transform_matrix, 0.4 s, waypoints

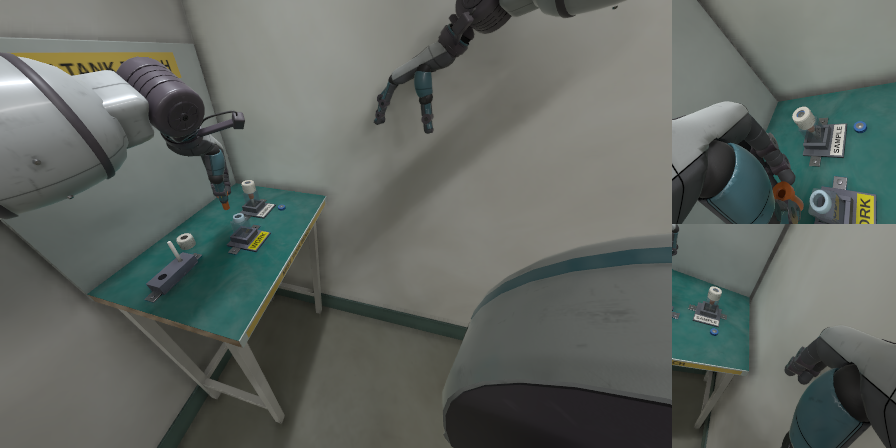R 517 -659 1104, 0 0 -100, 100 0 0, 119, tips 21 -14 152, 30 130 154, 6 130 155. L 775 -252 971, 0 1 -100, -89 45 1, 17, tips 21 -37 153, 30 -75 155, 6 -75 154. Base. Camera 232 -66 1251, 52 -60 -61, -75 -66 0
right matrix: 0.000 1.000 -0.001 0.517 1.000 0.000 -0.002 -0.659 -0.002 -0.001 -1.000 1.104; gripper: 0.119; thumb: 0.021 -0.014 0.152; index: 0.030 0.130 0.154; middle: 0.006 0.130 0.155
left matrix: -0.452 -0.892 -0.002 0.775 -0.892 0.452 0.010 -0.252 -0.008 0.007 -1.000 0.971; gripper: 0.017; thumb: 0.021 -0.037 0.153; index: 0.030 -0.075 0.155; middle: 0.006 -0.075 0.154
base: 0.000 0.000 0.000

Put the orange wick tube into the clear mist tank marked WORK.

right matrix: 0.000 1.000 0.000 0.517 1.000 0.000 0.000 -0.658 0.000 0.000 -1.000 1.104
left matrix: -0.501 -0.865 0.001 0.776 -0.865 0.501 0.001 -0.271 -0.001 0.000 -1.000 0.963; gripper: 0.003; thumb: 0.023 -0.049 0.150; index: 0.029 -0.066 0.152; middle: 0.006 -0.073 0.153
